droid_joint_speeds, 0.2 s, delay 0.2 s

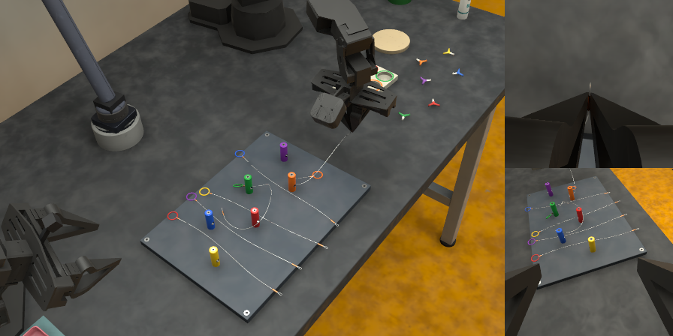R joints -4 -30 138 58 66 89, 306 -329 193, 30 76 -58, 91 -40 -6, 66. L joints 39 32 74 -3 77 -54, 449 174 56, 1 7 -100, 100 -6 0, 1. Camera 759 -598 819, -40 56 -72, 85 52 -7

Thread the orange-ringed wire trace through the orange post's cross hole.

[0.00, 0.00, 0.00, 0.00, 0.00, 0.00, 0.00, -0.02, 0.00, 0.00, 0.03, -0.01, -0.06, 1.00]
